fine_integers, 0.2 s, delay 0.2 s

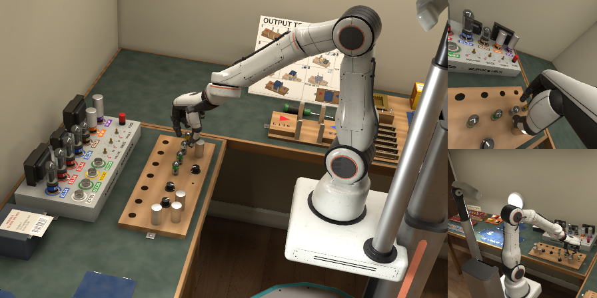R 555 -169 85, 2 -2 -100, 78 -63 3, 25, tips 21 34 176, 22 98 178, 9 62 106, -14 57 94, -30 55 84. Base. Camera 232 1339 1152, 10 -81 -58, -98 -19 9
55535,-16899,8481,28132,13430,241,2455,2106,3429,17620,2171,9832,17804,922,6196,10562,-1410,5722,9378,-3005,5525,8446,0,0,0

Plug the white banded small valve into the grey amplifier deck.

55640,-16919,6036,28127,13439,155,2370,2092,3441,17620,2138,9797,17796,915,6212,10591,-1422,5738,9309,-2971,5498,8416,-1,-4,-4
